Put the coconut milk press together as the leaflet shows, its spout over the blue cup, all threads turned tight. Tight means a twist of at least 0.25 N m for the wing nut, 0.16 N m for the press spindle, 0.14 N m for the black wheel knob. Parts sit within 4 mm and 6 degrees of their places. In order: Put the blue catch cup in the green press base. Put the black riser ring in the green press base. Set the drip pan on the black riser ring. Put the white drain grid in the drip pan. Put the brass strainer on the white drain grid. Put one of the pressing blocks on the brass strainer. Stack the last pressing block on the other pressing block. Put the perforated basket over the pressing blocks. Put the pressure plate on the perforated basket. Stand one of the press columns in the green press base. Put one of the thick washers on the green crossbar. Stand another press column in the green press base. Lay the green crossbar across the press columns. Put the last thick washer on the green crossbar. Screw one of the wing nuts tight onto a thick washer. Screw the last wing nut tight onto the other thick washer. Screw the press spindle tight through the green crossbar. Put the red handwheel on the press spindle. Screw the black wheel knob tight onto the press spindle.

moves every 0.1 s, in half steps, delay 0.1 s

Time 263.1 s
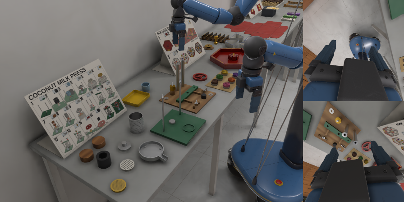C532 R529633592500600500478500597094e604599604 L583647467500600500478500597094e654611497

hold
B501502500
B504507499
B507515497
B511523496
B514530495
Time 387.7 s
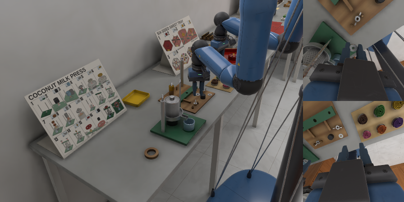C532 R581655580500600500575500567033e646614538 L548670526499600499600501502021e578614453

L524496475
L515496484502502499500
hold
L502500499500500500500
hold
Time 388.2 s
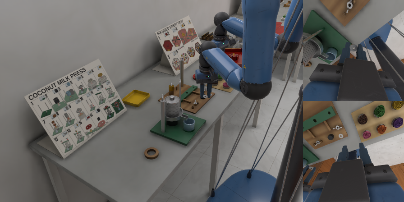C532 R580655580500600500575500567033e646614538 L554669520500600500600500501021e580613444

hold
B500500501
B498499507
B495498518
B491496531
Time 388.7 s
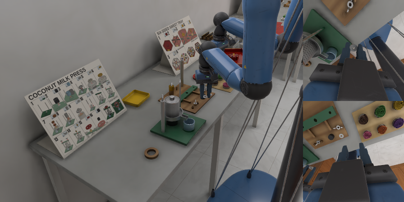C532 R579655579500600500574500568033e646614538 L554669519500600500600500503021e581613444

B487495543
L503498496 B484493553
B483492561
B481491568
B480491572
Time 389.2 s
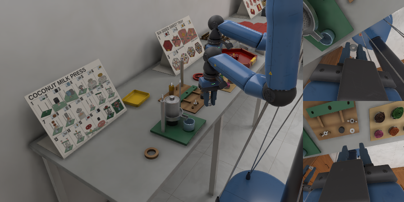C532 R570655565500600500559500581033e643614538 L556669500500600500598500522021e595613433

B479490574
B480490574
B481491571
B482492566
B483493559
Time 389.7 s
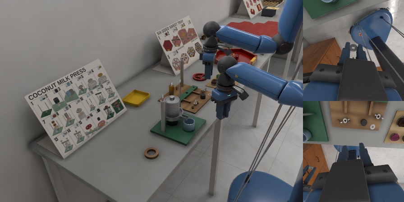C532 R561655541500600500535500594033e639614536 L566669476500600500588500548021e622613422

B486494550
B489495539
B493497526
B496498514
hold
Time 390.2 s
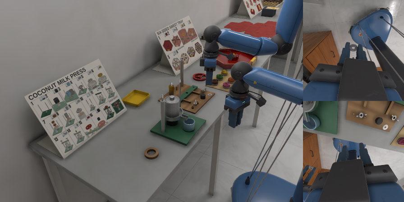C532 R559655528500600500520500598033e636614534 L574669463500600500579500561021e639613419

hold
hold
hold
hold
R497496512501502502500
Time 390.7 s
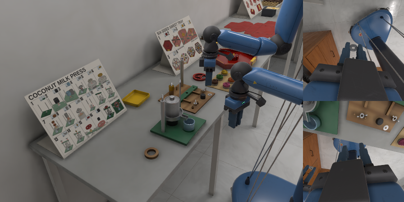C532 R558655528500600500519500598033e636614534 L574669463500600500579500561021e640613419

R491494527502502504508
R481492549502504508500
R474488570503506512500
R468484586507508514500
R466482594507510514500
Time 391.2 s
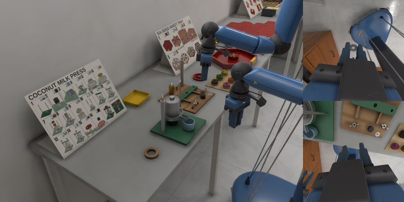C532 R554653540493600502523500597038e636614535 L574669463500600500579500561021e640613419

R467482596505510515500
R467482596506508517500
R466482594506508517500
R466482594508508516500
R465482597508508516500
